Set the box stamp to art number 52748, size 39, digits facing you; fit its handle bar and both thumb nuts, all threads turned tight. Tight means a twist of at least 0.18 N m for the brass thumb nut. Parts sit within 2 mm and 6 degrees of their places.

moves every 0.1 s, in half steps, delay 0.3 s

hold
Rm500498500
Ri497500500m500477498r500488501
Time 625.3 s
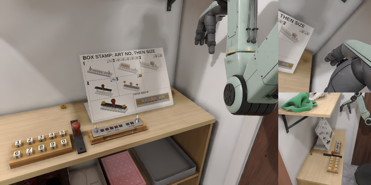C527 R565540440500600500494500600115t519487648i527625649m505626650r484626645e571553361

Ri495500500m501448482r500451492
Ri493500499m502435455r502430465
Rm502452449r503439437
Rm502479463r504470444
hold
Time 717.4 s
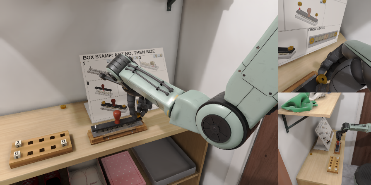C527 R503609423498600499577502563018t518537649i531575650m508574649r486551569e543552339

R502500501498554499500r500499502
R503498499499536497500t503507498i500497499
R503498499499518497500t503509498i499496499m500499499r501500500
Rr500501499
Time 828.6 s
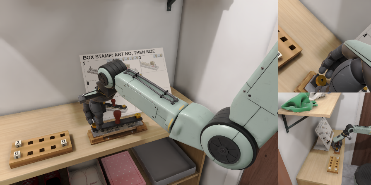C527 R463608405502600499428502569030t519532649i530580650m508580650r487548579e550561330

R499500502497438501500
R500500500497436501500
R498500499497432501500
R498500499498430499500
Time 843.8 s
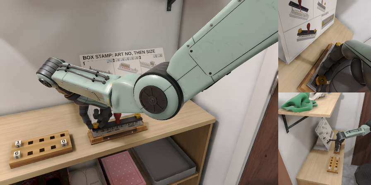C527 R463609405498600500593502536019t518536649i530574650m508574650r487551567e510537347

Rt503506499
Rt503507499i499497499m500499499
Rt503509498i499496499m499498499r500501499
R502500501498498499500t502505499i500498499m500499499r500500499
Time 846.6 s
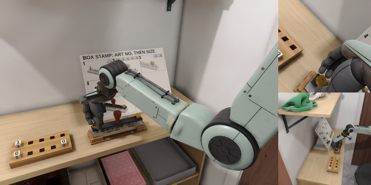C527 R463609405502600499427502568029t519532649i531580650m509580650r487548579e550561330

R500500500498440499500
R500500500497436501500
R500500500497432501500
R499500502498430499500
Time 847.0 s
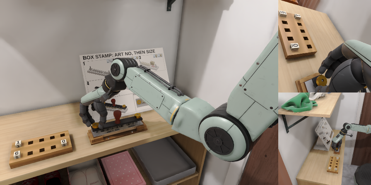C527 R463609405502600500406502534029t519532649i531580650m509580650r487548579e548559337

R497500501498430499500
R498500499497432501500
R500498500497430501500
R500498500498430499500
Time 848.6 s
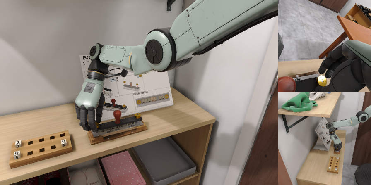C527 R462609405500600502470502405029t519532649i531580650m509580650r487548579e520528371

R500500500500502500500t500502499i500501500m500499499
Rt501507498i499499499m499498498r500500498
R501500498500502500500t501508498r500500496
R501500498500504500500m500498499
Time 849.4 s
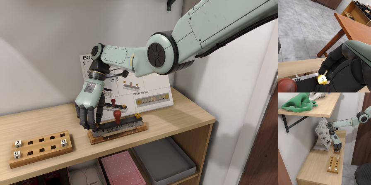C527 R462609405501600502462502407019t519537648i530576649m508573649r487548575e522530370

R500500500500560500500m500494498r500501497
R500500500500568500500r500501497
R500500500502570501500t503512497r500501497
R500500500502570501500t503510497i499496499m499496498
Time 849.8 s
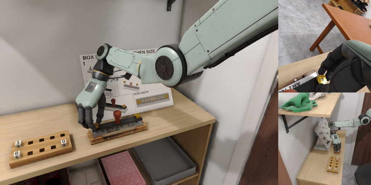C527 R462609405502600501438502421017t518537648i531575649m508573649r487549572e530541363

R500500500501570503500t503508498i499497499m500497499r500501498
R500500500501570503500t502507498i499498499r500502499
R498500499500570500500m500498499
R498500499500570500500t502507498
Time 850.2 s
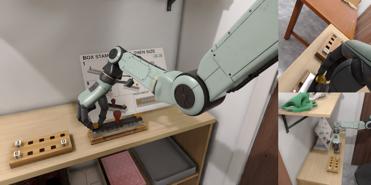C527 R463609405502600501407502464017t519537648i531575650m508573649r487550569e541552351

R500500500502568501500t502508498
R500500500502564501500t502510498i500497500m500497499
R500500500503562499500t502511497i499496499m500496498
R499500502503560499500
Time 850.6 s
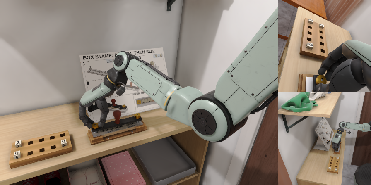C527 R463609405502600499402502522018t519537648i530575649m508573649r487552568e548558339

R499500502502558501500i499495499m500495499
R499500502500558500500t502510498m500496499
R500500500501558498500
R500500500501560498500
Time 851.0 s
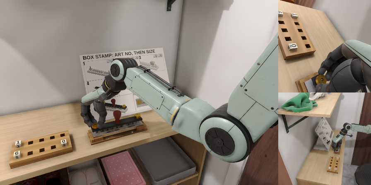C527 R463609405501600498419502559018t519538648i530576650m508573649r487552568e550561331

R500500500501562498500t502507498i500497499m500497499
R499500502501562498500t502505498i500498499m500498499
R499502502501564498500t501504499r500499501
R500500500501568498500m500499499r500499502
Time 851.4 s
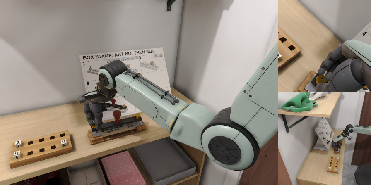C527 R463609405500600497453503588018t520537649i531575650m508573649r487552568e548560329

R500500500501570498500t501508498m500498499
R499500502501568498500t502510498i499497499m499497499
R499500502499570497500r500500499
R501500503499570497500r500501498
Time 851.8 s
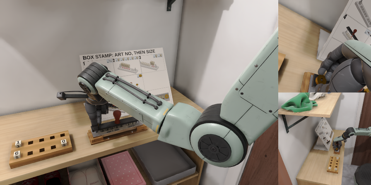C527 R463609405499600498508502600019t519536649i531575649m508573649r487551569e539558331

R501500503499570497500m500497499
R502500501498570499500
R502500501498570499500m500498500
R501500503498570499500t502509498
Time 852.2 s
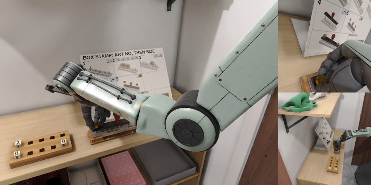C527 R463609405498600499552502585018t519536649i530575649m507572649r487551568e525551336

R501500503498570499500
R502500501498562499500t503508498i500498500
R502500501497548498500t503507498m500498499
R502500501497530498500i500499500m500499499
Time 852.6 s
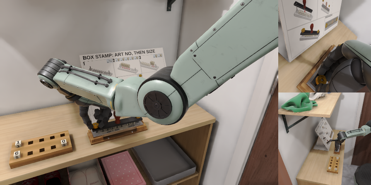C527 R463609405497600500588503547018t519537649i530575649m508572649r487552568e512539345

R502500501498514499500t502506499r500499501
Rr500499502
Rt502508498i499498499
hold
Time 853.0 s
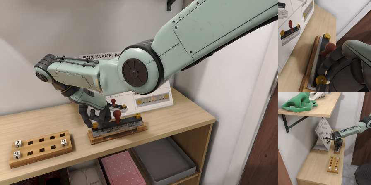C527 R463609404498600500598502517018t519536648i531575650m508572649r487552568e506531351

R503500502500496500500t501504499i500499500m500499500r500500499
R503500502500492500500t500499500i501500500m500499500
R502500501498488499500i500501500m500501500
R502500501498484499500t500499500
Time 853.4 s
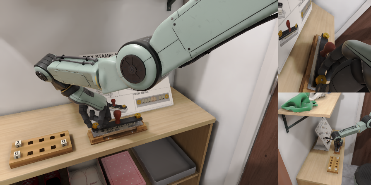C527 R463609405498600500599502517018t519537648i530575649m508572649r487551569e506531351

R502500501500474500500i500502500m500502500
R502500501500460500500t500499500i500502500m500502500
R500500500500448500500t501497500i500503500m500504500
R502500501502440501500
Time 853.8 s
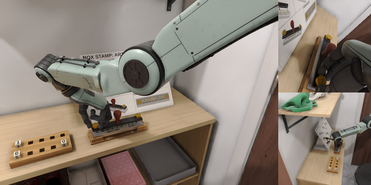C527 R463609405498600499595502531022t519534649i531576649m508573649r487551568e509535348

R502500501502434501500m500504500r500500502
R500502500502432501500t500500499r500498506
R500502500502434501500t500501500i500501501m500502501r500497508
R500500500502434501500r500498508
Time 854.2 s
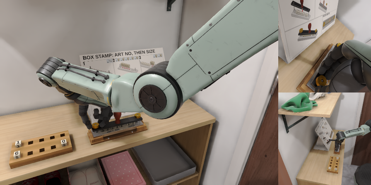C527 R463609405498600498577502564028t520531649i531579649m508577649r487551568e520546340

R500500500500434500500m501501500
R500500500500434500500r500500503
R500500500501434503500
R500500500501434503500r500500501
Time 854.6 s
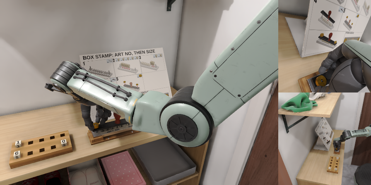C527 R463609405500600498535502594029t520532649i531580650m508580650r487548577e533555333

R500500500501434503500
R499502502501436503500
R499502502501438503500
R499500502499440502500
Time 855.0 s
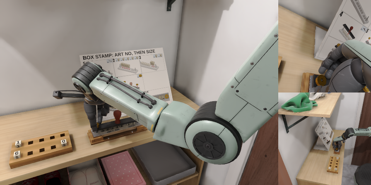C527 R463609405501600498479502598029t520532649i531580650m509580649r487548579e544560329

R499500502499442502500
R500502500499444502500
R498502499499444502500
R498500499500442500500
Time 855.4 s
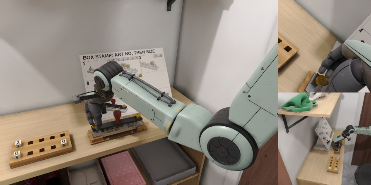C527 R463609405502600499437502578029t520532649i531580650m509580649r487548579e549561330

R499500502500440500500
R499500502497438501500
R499500502497438501500
R500500500497436501500
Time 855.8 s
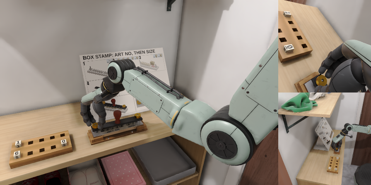C527 R463609405502600500410502543029t520532649i531580650m509580649r487548579e549560334

R500500500498434499500
R500498500498434499500
R498498499497434501500
R498500499497434501500
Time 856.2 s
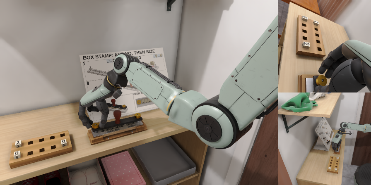C527 R463609405502600501400502501029t520532649i531580650m509580649r487548579e545556344

R500500500498432499500
R500498500498432499500
R498498499498434499500
R498498499499436497500
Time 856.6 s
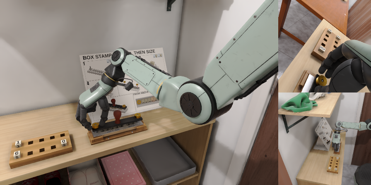C527 R462609405501600502416502446029t520532649i531580650m509580649r487548579e537548356

R500498500501436498500
R500498500500442500500
R501498498498454499500
R501498498499470497500
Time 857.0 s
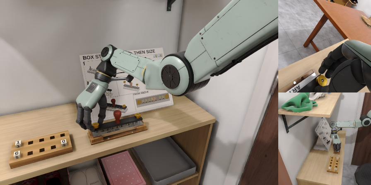C527 R462609405501600502447502415029t520532649i531580650m509580649r487548579e525535367

hold
R500498500500498500500
hold
hold
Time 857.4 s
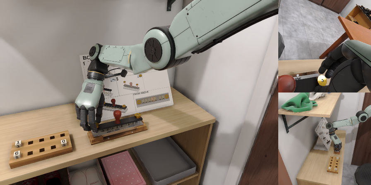C527 R462609405501600502474502403029t520532649i531580650m509580649r487548579e518526372

R502502501500504500500t500504500i500495500m500497501
R502502501500508500500t500506500i500494500m500494501
Ri500493500m500491500
R500500500500502500500t500500499i500493500m500494500
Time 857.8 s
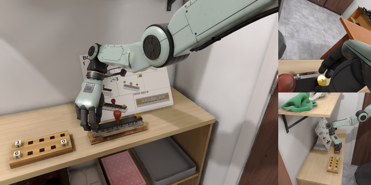C527 R462609405500600502474502403029t520532649i531580650m509580649r487548579e519526372

Rt500506498i500496499m499496498
R500500500500502500500t501518495i499492497m499492496r500501497
Rt503529491i498489495m499488494r500500496
R500500500500504500500t502522493i498490496m500492496
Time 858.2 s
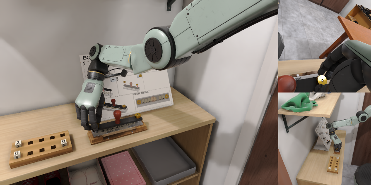C527 R462609405500600502471502404021t520534649i531573651m509575651r487548579e519527372

R500500500500510500500t502520494i498489496r500500497
R500500500500518500500r500500497
R500498500500532500500m499492497r500500497
R500498500500548500500r500501497
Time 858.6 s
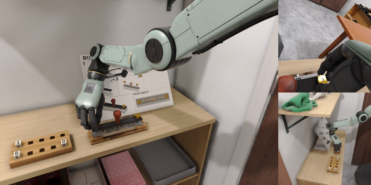C527 R462609405501600502468502405016t520538648i531573650m508572649r487548576e521528371

R500500500502558501500r500501497
R500500500502562501500t503521493i498488496m500491496r500501497
R500498500502564501500t504524492i497487495m500489495r500501497
R499500502500566500500t506526491i496486495m500487494
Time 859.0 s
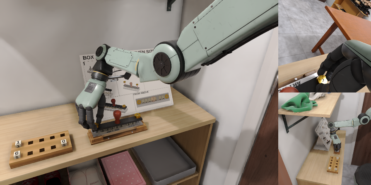C527 R462609405502600501442502419016t519538648i531573650m508573649r487549572e529540364

R497500505501566503500t508527490m500485493r500501498
R499500502502564501500m499487494r500502499
R502500501502564501500
R502500501502562501500
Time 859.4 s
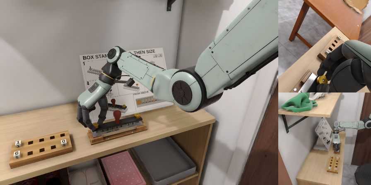C527 R462609405502600500408502461015t519538648i531572650m508572649r487550568e539550353

R499500502502552501500
R499500502500542500500
R501500503500536500500
R502500501502534501500t504526491m500488495
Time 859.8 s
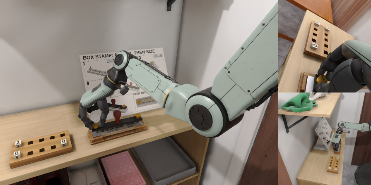C527 R463609405502600500400502502015t520538648i531573650m507572649r487552568e546557342

R502500501502532501500t504523492i498486495m500490495
R503500502502528501500t504526491i497485495m500488495
R502500504502524501500t504523492i497487495m500490495
R503500502502520501500t504525491i497486495m500488495
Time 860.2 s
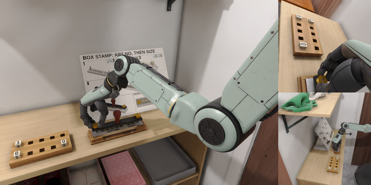C527 R463609405501600499405501532015t519538648i531573650m507572649r487552568e549559336

R503500502500516500500
R502500501501514498500
R502500501501514498500
R503500502500514500500
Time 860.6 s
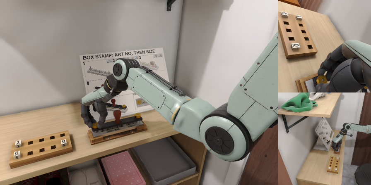C527 R463609405500600499411500546015t519538648i531573650m508573649r487552568e550560333

R503500502500514500500
R503500502501514498500t506524492
R503500502501514498500
R503500502500514500500
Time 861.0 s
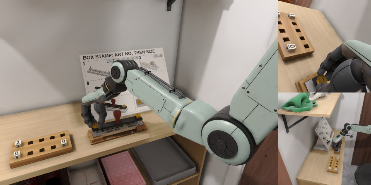C527 R463609405500600499417500556015t518539648i532572650m508573650r487552568e551561332

R503500502500514500500
R503500502501514498500
R503500502501514498500
R503500502500514500500
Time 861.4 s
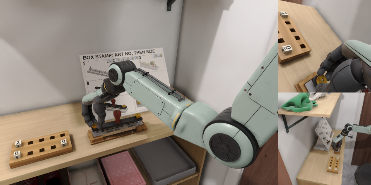C527 R463609405500600500422500563015t519538648i532572650m508573650r487552568e551561330

R503500502500514500500
R503500502498514499500t507523492i497487495
R503500502499514497500
R503500502501514498500
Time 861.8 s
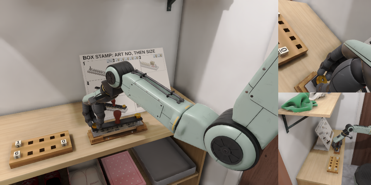C527 R463609405499600500429500571015t518538648i532572650m508573650r487552568e551561329

R503500502500514500500
R503500502500514500500
R503500502499514497500
R502500501499514497500t508524492m499490495
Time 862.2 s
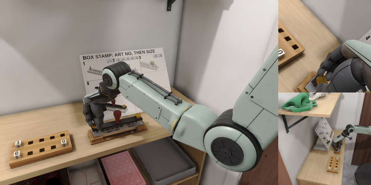C527 R463609405499600500438500578015t518538648i532572650m508572649r487552568e551561329

R502500501500514500500
R503500502500514500500
R503500502499516497500
R502500501499516497500
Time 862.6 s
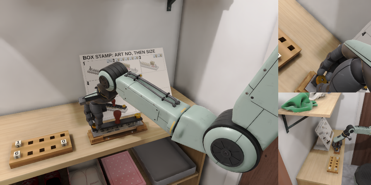C527 R463609405499600500446500584014t518538648i532572650m507571649r487552568e550561328

R502500501500514500500t510524492i496485495
R503500502500514500500
R503500502499514497500
R503500502499516497500
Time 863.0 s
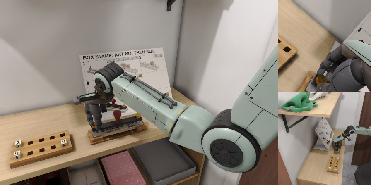C527 R463609405500600500454500589014t517538648i532572650m507571649r487552568e549561328

R503502502500516500500
R504500500500514500500
R504500500499514497500
R503502502499516497500
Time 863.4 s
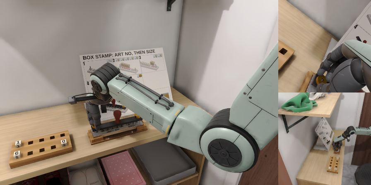C527 R463609405499600500465500594015t517538648i531572650m507571648r487552568e548561328

R503502502499516497500
R504500500499516497500
R504500500498514499500t512524492m500491496
R503502502498510499500i497486495
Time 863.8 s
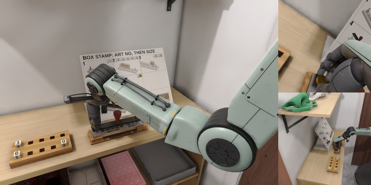C527 R463609405499600500473500596015t517538648i531572650m507571648r487552568e546560328

hold
R504500500499504497500
hold
Rt514523492i496485494m500492496
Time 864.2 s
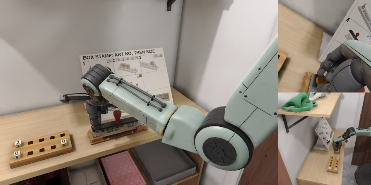C527 R463609405499600500481500598015t517538648i532572650m507571649r487552568e545560328

Rt511518495i497489496m500494497
R503500502498498499500t504506499i499496499m500498499
R502500501497494498500t499500500i500501500m500501500
R502500501497488498500t500500499
